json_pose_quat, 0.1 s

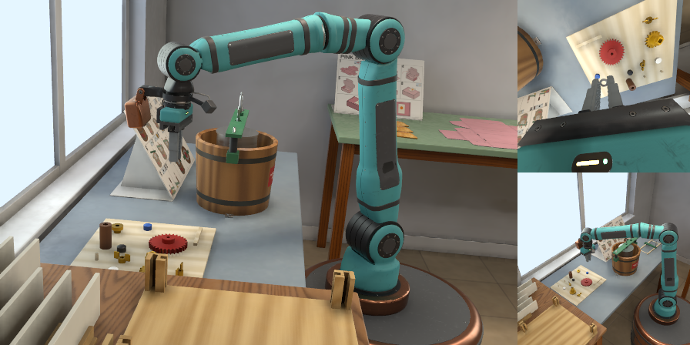R 580 383 234, 1 1 -100, -1 100 1, 14. Base. Camera 168 1664 645, 15 -94 -31, -98 -18 8
{"arm": {"position": [0.580, 0.383, 0.234], "rotation": [0.003, -0.007, 1.000, 0.003], "gripper": 0.014}, "base": [0.000, 0.000, 0.000]}

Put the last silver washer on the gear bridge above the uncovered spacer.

{"arm": {"position": [0.549, 0.315, 0.260], "rotation": [0.000, -0.011, 1.000, 0.000], "gripper": 0.000}}
